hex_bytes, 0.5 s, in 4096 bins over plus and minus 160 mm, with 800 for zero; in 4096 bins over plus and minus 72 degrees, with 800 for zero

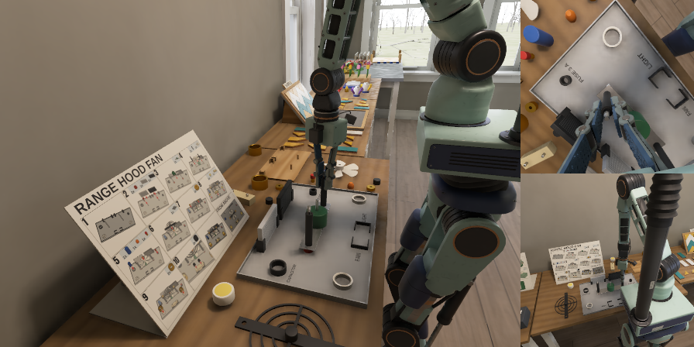R 160 426 816, 1 100 1, 66 0 -75, 17. Base. Camera 535, -2 44 90, 100 5 0

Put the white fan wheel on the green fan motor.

8008017F4800800800C8E800800800
